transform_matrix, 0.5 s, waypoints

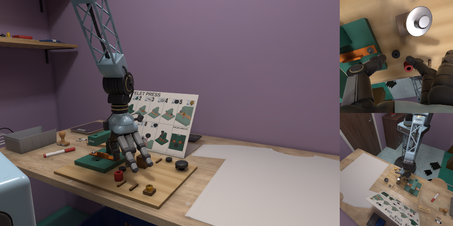R 617 409 64, 1 0 -100, -9 -100 0, 52, tips 0 -39 176, 30 124 158, 0 36 178, -30 124 158. Base. Camera 140 -244 405, 73 65 -21, 66 -75 0
matrix: 0.996 -0.086 0.006 0.617 -0.086 -0.996 0.002 0.409 0.006 -0.002 -1.000 0.064; gripper: 0.052; thumb: 0.000 -0.039 0.176; index: 0.030 0.124 0.158; middle: 0.000 0.036 0.178; ring: -0.030 0.124 0.158
base: 0.000 0.000 0.000

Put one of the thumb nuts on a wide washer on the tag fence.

matrix: 0.996 -0.086 0.006 0.616 -0.086 -0.996 0.002 0.409 0.006 -0.002 -1.000 0.040; gripper: 0.037; thumb: 0.000 -0.031 0.176; index: 0.030 0.125 0.157; middle: 0.000 0.028 0.178; ring: -0.030 0.125 0.157
